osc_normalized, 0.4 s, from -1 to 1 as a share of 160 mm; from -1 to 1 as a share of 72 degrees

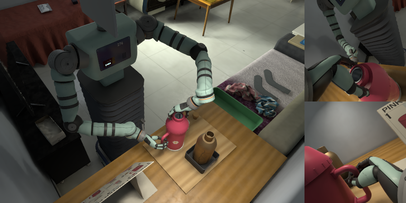R 462 23 932, 38 89 -26, 92 -40 0, 5, tips 13 30 105, 18 48 105, 3 48 105. L 450 109 1066, 0 2 -100, 59 81 1, 67, tips 13 0 104, 18 -79 105, 4 -79 106. Base. Camera 860 -420 1924, -50 43 -75, 63 77 2

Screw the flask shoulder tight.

[0.000, 0.003, 0.000, 0.000, 0.000, 0.000, 0.88, 0.000, 0.000, 0.000, 0.000, 0.000, 0.000, 0.000, 0.000, 0.000, 0.000, 0.007, 0.004, 0.000, -0.008, 0.634, -0.66, 0.000, 0.000, 0.000, 0.000, 0.000, 0.000, 0.000, 0.000, 0.000, 0.000, 0.000, 0.000]
